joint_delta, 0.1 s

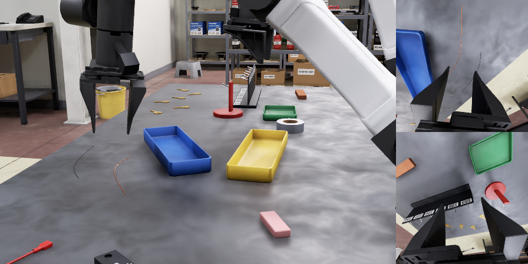R joints 1 20 80 76 90 0, 398 -296 125, 9 1 -100, -2 100 0, 75. L joints 11 47 48 79 92 -49, 518 248 76, 11 1 -99, 86 50 10, 50. Camera 127 912 270, 34 -91 -26, -94 -34 -1

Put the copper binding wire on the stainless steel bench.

L500453515511500500500
